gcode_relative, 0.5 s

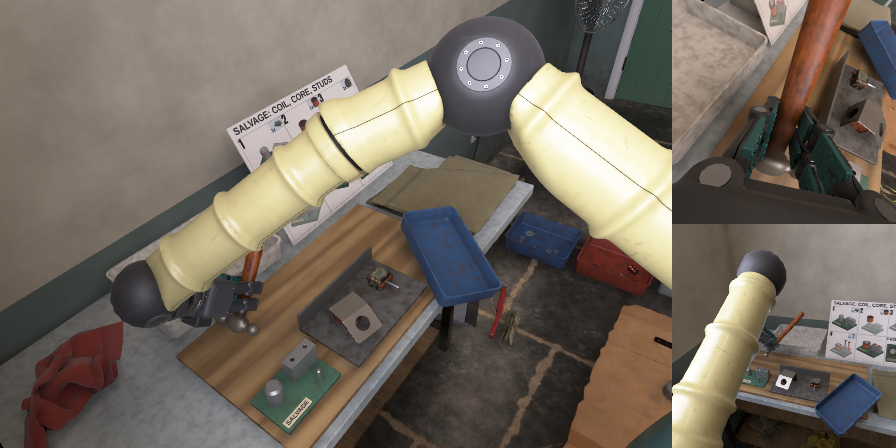R 705 264 122, 46 -54 -70, -76 -65 0, 24. Camera 100 297 718, 74 -26 -62, -39 -92 -8

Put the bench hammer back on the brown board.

G91 G1 X-2.9 Y1.7 Z-51.4 A8.4 B6.9 C-9.8 S0.0
